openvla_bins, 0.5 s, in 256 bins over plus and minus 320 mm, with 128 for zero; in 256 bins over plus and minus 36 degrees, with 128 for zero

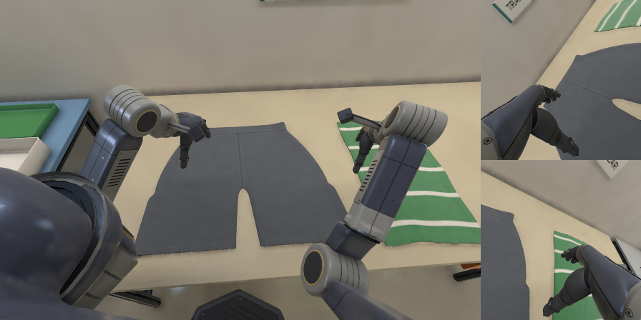R 325 -19 606, 0 62 79, 41 -72 56, 96, tips 15 -12 123, 21 106 124, 4 106 125, -13 107 122, -28 104 102. L -120 -32 595, 0 62 79, -41 72 -56, 96, tips 15 12 123, 21 -106 124, 4 -106 125, -13 -107 122, -28 -104 102. Base. Head 24 52. Camera 1436, 0 -61 -79

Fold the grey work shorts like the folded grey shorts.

128 129 127 129 128 128 255 128 128 128 128 128 128 128 128 128 128 128 128 128 128 128 128 129 127 129 128 128 255 128 128 128 128 128 128 128 128 128 128 128 128 128 128 128 134 130 128 128 128
